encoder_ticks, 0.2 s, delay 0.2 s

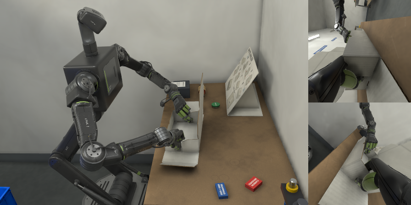R joints 38 55 -59 106 95 -43 -68, 425 -133 29, 28 21 -94, -3 98 21, 0, tips 16 41 123, 24 52 126, 6 52 126, -10 43 56, -22 41 51. L joints 22 51 -51 109 77 -18 -81, 461 112 33, 72 -23 -66, 8 97 -25, 0, tips 15 -41 123, 24 -52 126, 6 -53 125, -10 -43 55, -22 -42 51. Torso joints 387. Base. Camera 627 -1203 884, -23 85 -48, 97 20 -11
2479,2669,1378,3248,3129,1562,1270,0,16,41,123,24,52,126,6,52,126,-10,43,56,-22,41,51,2295,2630,1470,3293,2927,1843,1125,0,15,-41,123,24,-52,126,6,-53,125,-10,-43,55,-22,-42,51,387,0,0,2048

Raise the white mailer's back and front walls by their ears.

2474,2666,1375,3242,3127,1564,1264,0,20,77,102,17,28,114,4,29,110,-10,43,56,-21,41,51,2284,2626,1453,3281,2939,1881,1062,0,21,-78,101,18,-30,115,5,-35,113,-10,-43,55,-21,-41,51,386,0,0,2048
